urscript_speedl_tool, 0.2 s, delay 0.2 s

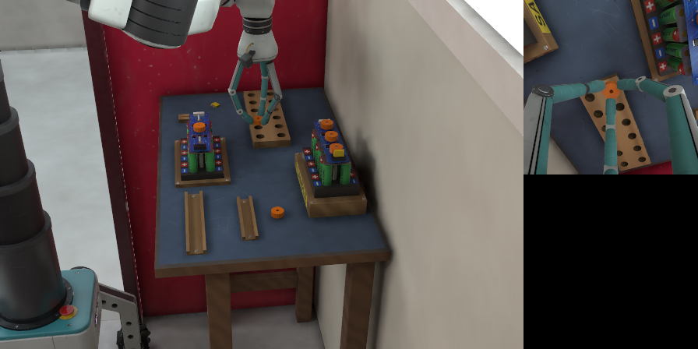R -11 725 1343, 0 100 1, -70 0 71, 19, tips 0 -15 199, 14 8 200, -14 8 199. Camera 804, 0 55 84, 100 1 0

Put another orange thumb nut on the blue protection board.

speedl(in_tool([0.043, 0.109, -0.046, 0.01, -0.01, -1.69]), a=5)
rq_move(249)
set_thumb([0.000, 0.000, 0.000])
set_index([0.000, 0.000, 0.000])
set_middle([0.000, 0.000, 0.000])
